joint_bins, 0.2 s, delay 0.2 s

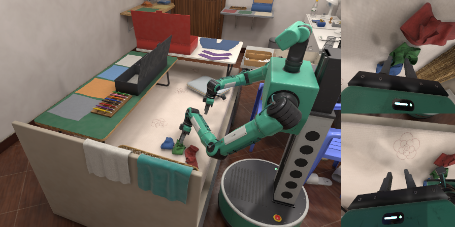R joints 35 47 -53 121 50 -93 45, 483 -217 171, 16 5 -99, -22 97 1, 35. L joints 39 0 -62 71 8 -103 69, 598 16 51, 24 40 -88, -33 89 32, 35. Torso joints 488. Base. Camera 264 1228 1150, 26 -78 -57, -95 -32 0

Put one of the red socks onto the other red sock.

128 128 128 128 128 128 128 81 132 127 130 134 129 119 126 89 128 128 128 128
